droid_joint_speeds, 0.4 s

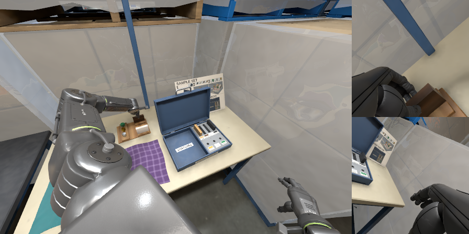R joints -1 37 -22 137 12 -61 26, 447 -140 1003, 37 11 -92, 87 31 39, 81, tips 13 -10 103, 18 89 104, 3 90 105, -11 90 102, -24 88 86. L joints 47 86 -87 73 50 -38 89, 375 693 890, 1 0 -100, -38 -92 0, 11, tips 13 -28 104, 20 -52 105, 5 -52 105, -8 -33 49, -18 -33 44. Torso joints 818. Base. Head 43 44. Camera 112 59 1492, 52 49 -70, 69 -73 0

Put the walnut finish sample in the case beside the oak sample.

[0.00, 0.00, 0.00, 0.00, 0.00, 0.00, 0.00, 0.00, 0.000, 0.000, 0.000, 0.000, 0.000, 0.000, 0.000, 0.000, 0.000, 0.000, 0.000, 0.000, 0.000, 0.000, 0.000, 0.07, 0.46, 0.12, 0.81, -0.13, -0.26, 0.03, 1.00, 0.000, 0.000, 0.000, 0.000, 0.000, 0.000, 0.000, 0.000, 0.000, 0.000, -0.002, -0.004, 0.000, -0.003, -0.001, 0.000, 0.000, 0.000, 0.000, 0.00, 0.00]
